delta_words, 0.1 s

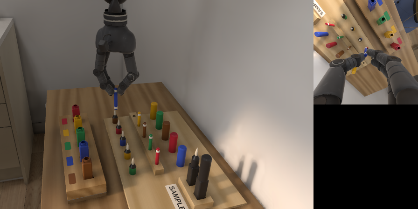R -93 334 710, 1 100 1, -94 1 34, 8, tips 0 -12 177, 15 11 178, -15 26 178. Camera 517, 3 47 88, 100 -6 0

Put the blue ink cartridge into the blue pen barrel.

R left 24 up 11 near 54 tipleft 1 close 8t500505498i500492497m500501500
